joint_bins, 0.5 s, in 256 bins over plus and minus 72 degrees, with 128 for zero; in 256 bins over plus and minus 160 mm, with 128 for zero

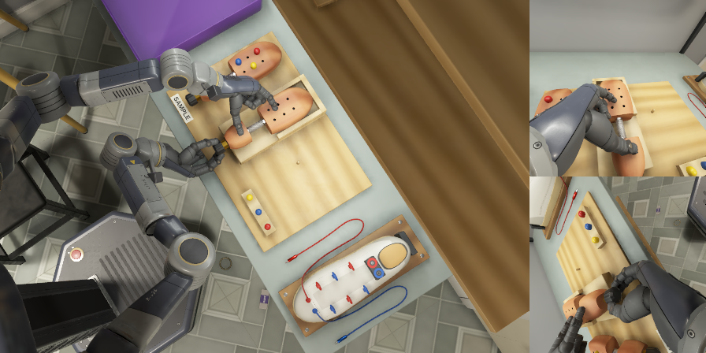R joints -27 57 -88 58 14 -100 -107, 489 95 62, 99 -4 -16, -15 -56 -81, 25, tips 15 27 124, 24 68 125, 7 67 126, -10 40 62, -21 40 56. L joints 40 48 -66 74 62 -50 34, 610 94 100, -3 -67 -75, -100 -4 8, 61, tips 19 5 124, 15 -97 125, 6 -44 74, -10 -40 66, -21 -39 60. Torso joints 573. Base. Camera 421 -196 1329, 10 13 -99, 83 -56 1

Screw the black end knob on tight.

167 110 131 170 105 166 179 26 128 129 128 128 128 128 128 128 128 128 128 126 127 129 125 128 128 128 128 128 128 128 121 128 128 128 128 128 128 128 128 128 128 128 128 128 128 128 128 128 128 128
